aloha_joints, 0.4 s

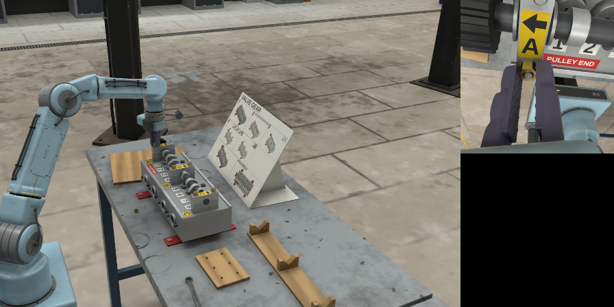R joints -47 33 -32 75 -10 92 146, 552 266 182, 0 -1 -100, 37 -93 1, 14. Torso joints 439. Base. Camera 83 -1295 922, 39 81 -43, 90 -43 1
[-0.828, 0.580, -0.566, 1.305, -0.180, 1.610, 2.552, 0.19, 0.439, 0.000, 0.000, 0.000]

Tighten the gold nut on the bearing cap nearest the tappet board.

[-0.828, 0.580, -0.566, 1.303, -0.181, 1.614, 2.551, 0.40, 0.439, 0.000, 0.000, 0.000]
